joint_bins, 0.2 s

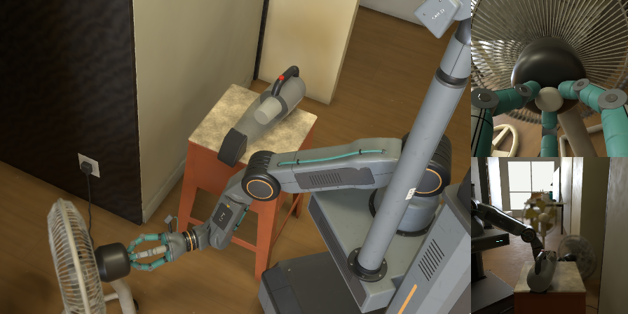R joints -55 112 55 113 96 -57, 306 626 359, -5 100 0, 59 3 -81, 23, tips 0 -19 146, 17 10 145, -17 10 145. Torso joints 274. Camera -624 774 1768, 63 -28 -72, -32 -94 9

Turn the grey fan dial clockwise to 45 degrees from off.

128 128 128 128 128 128 14 128 128 128 128 128 128 128 128 128 128
